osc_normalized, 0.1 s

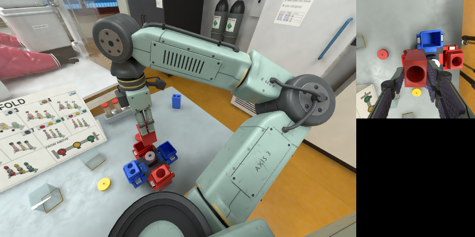R 531 0 238, 0 0 -100, -97 -24 0, 38. Base. Head -17 46. Camera 233 -24 550, 67 -20 -72, -29 -96 0

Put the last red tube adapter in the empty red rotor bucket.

[0.014, 0.048, -0.042, 0.003, 0.001, 0.040, 0.99, 0.000, 0.000, 0.000, 0.000, 0.000]
